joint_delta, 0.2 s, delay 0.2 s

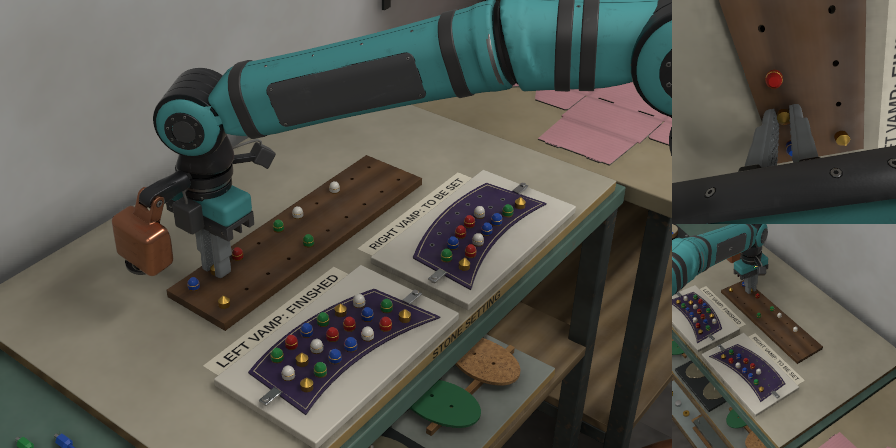R joints -46 15 94 0 71 -63, 570 529 844, 0 0 -100, -94 -33 0, 13. Camera -405 901 1648, 70 -40 -59, -51 -86 -3

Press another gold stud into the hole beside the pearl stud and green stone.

R504484492500524496487
